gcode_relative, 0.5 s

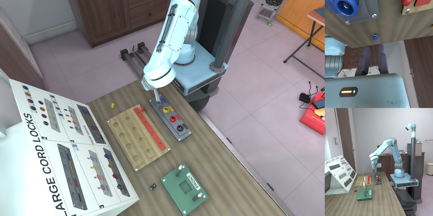R 441 233 62, 1 -46 -89, 100 3 0, 20. Base. Camera 682 671 695, -32 -43 -85, -83 55 4

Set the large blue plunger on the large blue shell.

G91 G1 X-0.4 Y-12.8 Z-12.8 A-4.9 B0.1 C-11.5 S20.0
